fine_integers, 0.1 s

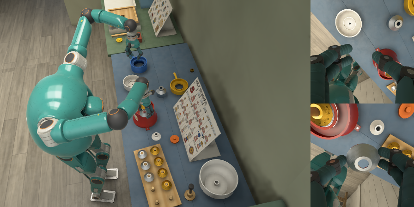R 414 57 222, -1 -3 -100, 76 -65 1, 53, tips 0 -35 145, 12 34 147, -12 35 147. L 332 422 324, 0 1 -100, 91 -42 0, 33, tips 0 26 145, 12 -25 146, -12 -24 146. Base. Camera 568 -881 1470, -6 63 -78, 100 5 -4
41366,5712,22230,28319,13120,-338,5275,0,-3531,14521,1151,3420,14678,-1152,3488,14703,33189,42227,32406,-26443,-16834,-80,3288,0,2550,14504,1152,-2455,14633,-1152,-2441,14642,0,0,0

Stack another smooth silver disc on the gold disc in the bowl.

40408,11741,23897,28349,13082,-318,4984,0,-3381,14493,1151,3343,14640,-1152,3385,14692,33171,42231,32403,-26447,-16835,-74,3307,0,2521,14515,1151,-2451,14639,-1152,-2451,14649,-1,-1,0
